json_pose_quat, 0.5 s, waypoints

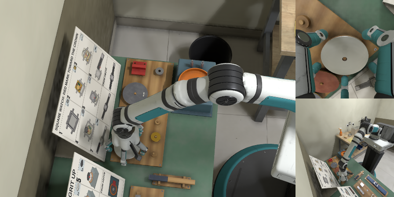R 668 206 36, 0 0 -100, 100 -8 0, 111, tips 0 -63 147, 61 -19 147, 38 52 147, -37 52 147, -61 -20 147. Base. Camera 349 761 1778, 16 -40 -90, -94 -35 -1
{"arm": {"position": [0.668, 0.206, 0.036], "rotation": [0.001, 0.734, 0.679, -0.001], "gripper": 0.111, "thumb": [0.000, -0.063, 0.147], "index": [0.061, -0.019, 0.147], "middle": [0.038, 0.052, 0.147], "ring": [-0.037, 0.052, 0.147], "little": [-0.061, -0.020, 0.147]}, "base": [0.000, 0.000, 0.000]}

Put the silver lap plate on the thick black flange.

{"arm": {"position": [0.669, 0.206, 0.034], "gripper": 0.103, "thumb": [0.000, -0.059, 0.147], "index": [0.056, -0.018, 0.147], "middle": [0.035, 0.049, 0.147], "ring": [-0.035, 0.049, 0.147], "little": [-0.057, -0.019, 0.147]}, "base": [0.001, 0.000, -0.001]}
